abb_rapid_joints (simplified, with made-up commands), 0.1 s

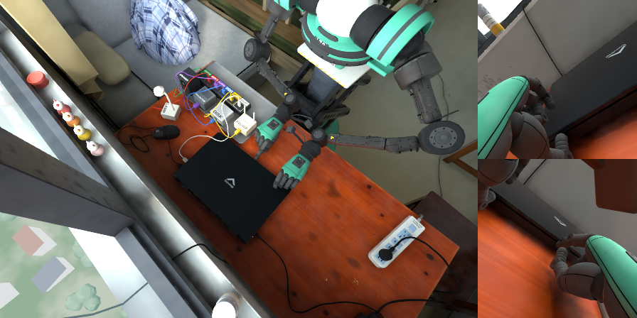R joints 37 13 -73 104 -32 -75 74, 475 92 -9, 48 6 -87, 87 10 48, 0, tips 32 78 95, 29 111 121, 5 40 64, -10 38 59, -22 37 55. L joints 64 67 -92 121 -21 -64 105, 537 248 24, 56 9 -82, -82 -12 -57, 23, tips 16 -21 107, 16 -73 108, 6 -44 74, -10 -40 66, -22 -39 60. Torso joints 208. Base. Camera 805 384 878, -24 -33 -91, -77 64 -3
T_ROB_R: MoveAbsJ [37.1,13.2,-73.4,103.6,-31.8,-74.6,73.6], v10, fine, tool0;
T_ROB_R: g_MoveTo 0.0;
T_ROB_R: Set_thumb [32.4,78.4,94.6];
T_ROB_R: Set_index [29.0,110.6,121.2];
T_ROB_R: Set_middle [5.3,40.3,63.9];
T_ROB_R: Set_ring [-9.6,37.6,59.0];
T_ROB_R: Set_little [-21.9,37.3,54.5];
T_ROB_L: MoveAbsJ [63.5,67.5,-91.5,121.1,-20.6,-64.0,105.3], v10, fine, tool0;
T_ROB_L: g_MoveTo 22.6;
T_ROB_L: Set_thumb [16.4,-20.7,106.8];
T_ROB_L: Set_index [16.5,-72.9,107.8];
T_ROB_L: Set_middle [6.1,-43.7,74.0];
T_ROB_L: Set_ring [-9.7,-40.1,66.1];
T_ROB_L: Set_little [-21.6,-39.2,59.7];
Set_torso [208.2];
Set_base [0.0,0.0,0.0];

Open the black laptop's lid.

T_ROB_R: MoveAbsJ [37.2,12.9,-73.2,102.7,-30.0,-74.8,72.5], v60, fine, tool0;
T_ROB_R: Set_thumb [33.2,78.0,94.7];
T_ROB_R: Set_index [28.0,91.8,126.1];
T_ROB_R: Set_middle [5.4,40.3,63.8];
T_ROB_R: Set_ring [-9.7,37.6,58.9];
T_ROB_R: Set_little [-21.4,37.2,54.4];
T_ROB_L: MoveAbsJ [63.7,67.0,-91.2,120.2,-20.5,-63.5,105.3], v40, fine, tool0;
T_ROB_L: Set_thumb [15.7,-20.9,106.2];
T_ROB_L: Set_index [16.1,-73.0,107.8];
T_ROB_L: Set_middle [6.1,-43.7,74.1];
T_ROB_L: Set_ring [-9.7,-40.2,65.3];
T_ROB_L: Set_little [-21.2,-39.1,58.9];
Set_base [-0.1,0.0,0.0];
